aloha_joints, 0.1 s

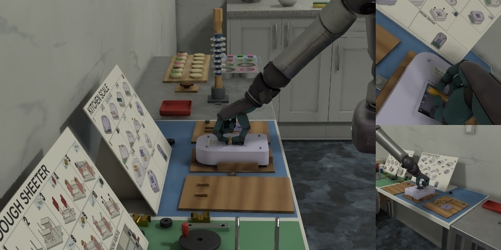R joints -73 48 -62 126 -54 -31 84, 481 156 53, 8 1 -100, 97 22 8, 0, tips 18 35 106, 19 56 108, 6 44 64, -10 41 58, -22 41 52. Torso joints 638. Base. Camera 60 1636 641, 33 -89 -33, -94 -34 -2
[-1.268, 0.839, -1.085, 2.197, -0.946, -0.544, 1.468, 0.00, 0.018, 0.035, 0.106, 0.019, 0.056, 0.108, 0.006, 0.044, 0.064, -0.010, 0.041, 0.058, -0.022, 0.041, 0.052, 0.638, 0.000, 0.000, 0.000]

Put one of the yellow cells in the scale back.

[-1.268, 0.839, -1.085, 2.197, -0.946, -0.544, 1.468, 0.00, 0.018, 0.036, 0.106, 0.019, 0.055, 0.107, 0.006, 0.044, 0.064, -0.010, 0.042, 0.058, -0.021, 0.041, 0.052, 0.638, 0.000, 0.000, 0.000]
